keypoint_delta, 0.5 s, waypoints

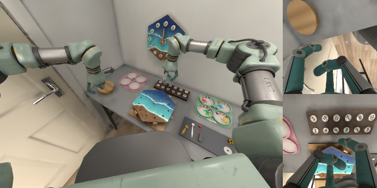R 175 435 509, -1 100 0, 45 0 -89, 46, tips 0 28 102, 28 16 147, -28 17 147. L -250 407 383, -19 98 8, 91 20 -36, 46, tips 0 -28 102, 28 -16 147, -28 -16 147. Base. Camera 560, 0 76 65, 100 1 0

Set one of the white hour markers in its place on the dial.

R489499502501501503505500495t500500500i500501500m500500500 L489503502502501499502502499t500500500i500500500m500499500 B499492511
